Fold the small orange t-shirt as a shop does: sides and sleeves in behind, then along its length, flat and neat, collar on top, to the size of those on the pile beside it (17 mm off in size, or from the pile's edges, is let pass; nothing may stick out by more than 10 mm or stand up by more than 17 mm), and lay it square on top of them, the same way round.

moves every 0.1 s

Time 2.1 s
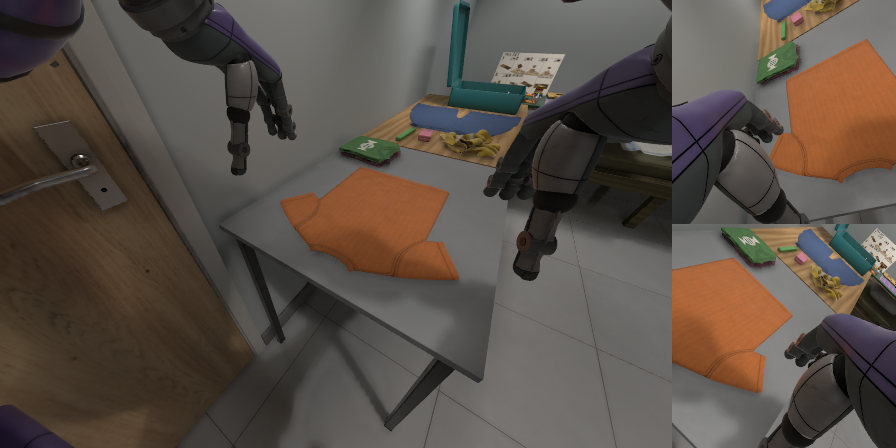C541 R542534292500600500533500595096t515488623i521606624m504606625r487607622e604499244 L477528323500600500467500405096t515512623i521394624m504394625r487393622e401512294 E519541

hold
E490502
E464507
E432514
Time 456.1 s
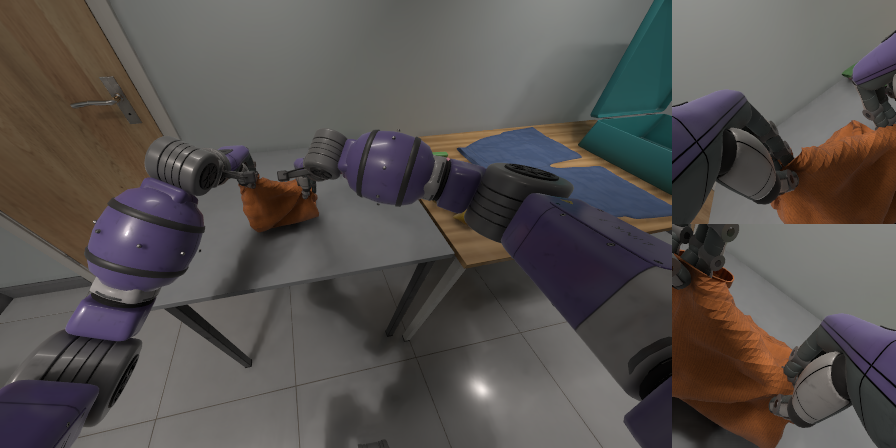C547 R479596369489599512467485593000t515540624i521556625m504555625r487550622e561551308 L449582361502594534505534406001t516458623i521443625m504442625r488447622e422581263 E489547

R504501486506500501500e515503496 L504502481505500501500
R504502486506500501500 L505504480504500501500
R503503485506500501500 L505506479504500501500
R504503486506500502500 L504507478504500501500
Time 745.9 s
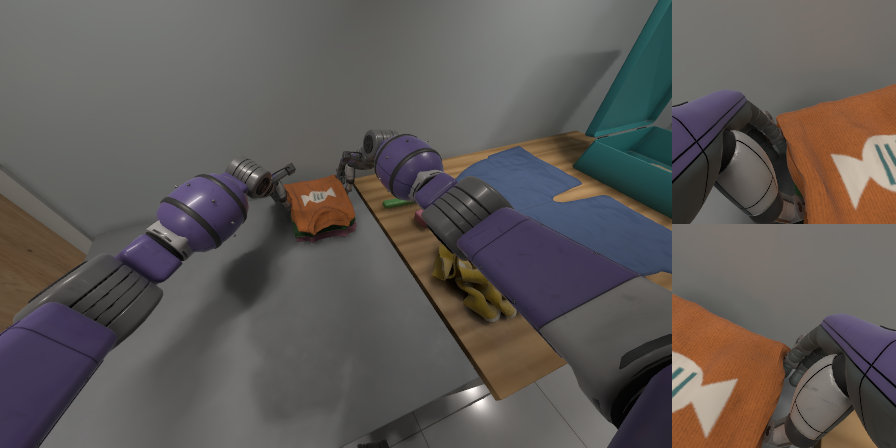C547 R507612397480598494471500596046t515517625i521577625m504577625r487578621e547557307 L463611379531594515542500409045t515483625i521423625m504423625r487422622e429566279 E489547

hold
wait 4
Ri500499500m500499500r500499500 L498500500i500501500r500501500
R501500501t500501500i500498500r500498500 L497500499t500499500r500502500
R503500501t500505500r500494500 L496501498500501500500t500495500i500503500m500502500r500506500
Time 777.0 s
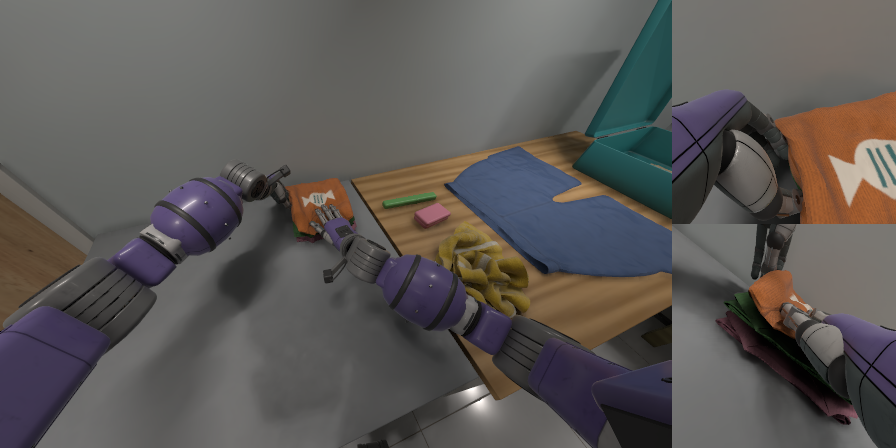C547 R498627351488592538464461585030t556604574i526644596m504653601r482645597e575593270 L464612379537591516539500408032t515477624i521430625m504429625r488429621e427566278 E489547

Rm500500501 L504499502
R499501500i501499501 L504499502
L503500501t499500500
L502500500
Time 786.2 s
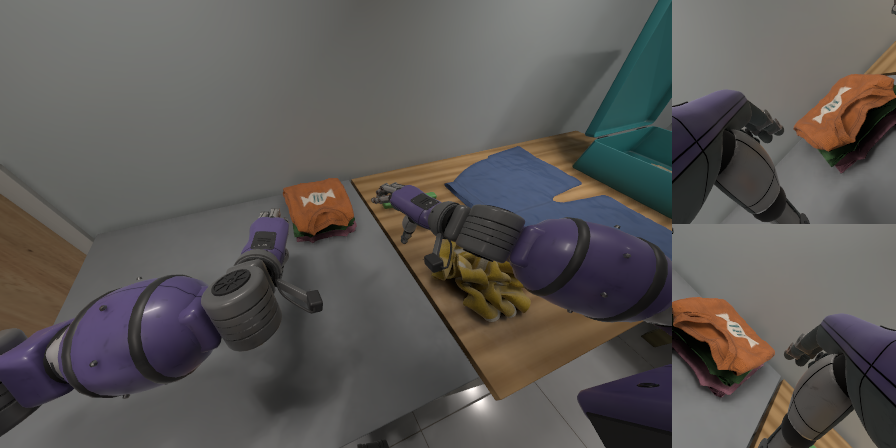C547 R532594342486588545448455573096t515488623i521605625m504607625r488607621e615560262 L471593322486588545500545411096t515512623i521395625m504394625r487393622e405572258 E489547

hold
hold
hold
hold
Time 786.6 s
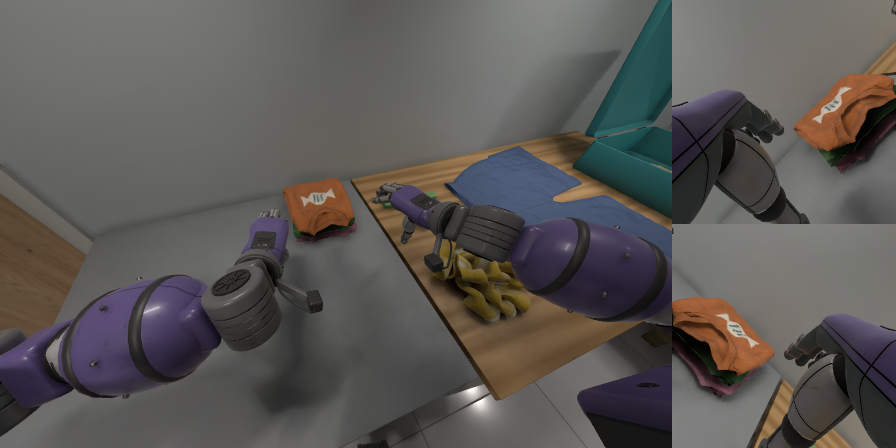C547 R532594342486588545448455573096t515488623i521605625m504607625r488607621e615560262 L471593322486588545500545411096t515512623i521395625m504394625r487393622e405572258 E489547

done
